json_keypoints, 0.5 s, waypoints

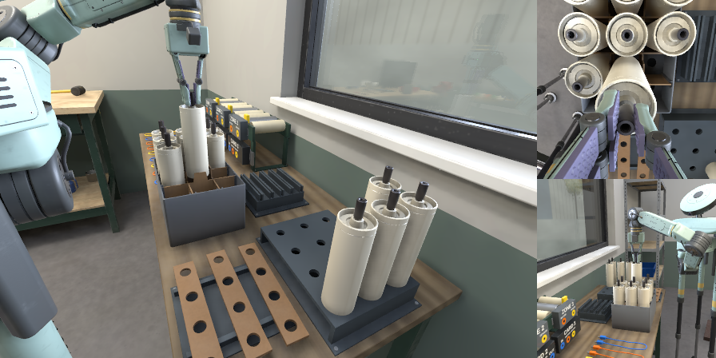R 574 -89 304, 1 1 -100, 63 -77 0, 13. Base. Camera -2 -407 403, 88 18 -44, 22 -97 5
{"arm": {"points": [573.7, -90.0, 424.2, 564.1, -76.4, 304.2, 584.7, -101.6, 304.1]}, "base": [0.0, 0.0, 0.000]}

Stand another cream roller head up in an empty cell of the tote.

{"arm": {"points": [574.5, -89.5, 385.0, 568.2, -81.6, 265.0, 580.9, -97.1, 265.0]}, "base": [0.4, -0.2, 0.001]}
